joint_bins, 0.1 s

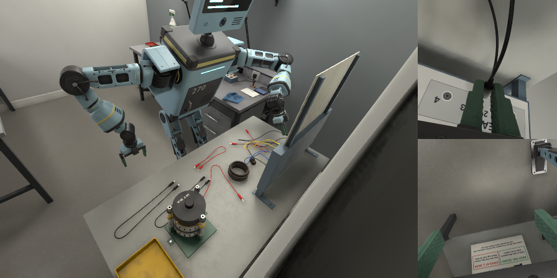R joints 85 108 -147 130 -165 32 -118, 30 -447 716, -1 2 -100, 0 100 2, 110. L joints 112 51 -114 116 42 -68 97, 532 268 877, 54 13 -83, -25 97 -1, 10. Torso joints 445. Base. Camera 810 -713 1563, -50 56 -66, 69 72 9

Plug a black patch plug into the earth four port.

127 129 129 129 128 128 127 255 130 126 125 125 128 138 119 0 127 128 128 128
